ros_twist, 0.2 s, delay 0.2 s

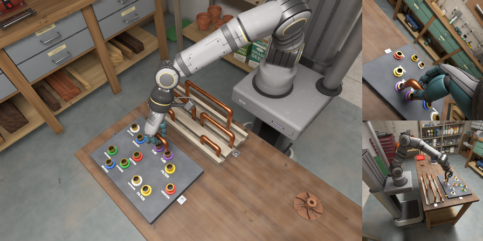R 532 -98 106, -16 0 -99, 99 4 -16, 10, tips 13 27 104, 18 50 105, 4 49 104. Base. Camera 748 269 768, -37 -45 -81, -71 70 -6

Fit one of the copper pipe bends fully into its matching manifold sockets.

twist: {linear: {x: 0.000, y: 0.000, z: 0.000}, angular: {x: 0.00, y: 0.00, z: 0.00}}
gripper: {position: 0.000}
thumb: {thumb_x: 0.000, thumb_y: 0.000, thumb_z: 0.000}
index: {index_x: 0.000, index_y: 0.000, index_z: 0.000}
middle: {middle_x: 0.000, middle_y: 0.000, middle_z: 0.000}
cmd_vel: {linear: {x: 0.000, y: 0.000}, angular: {z: 0.00}}
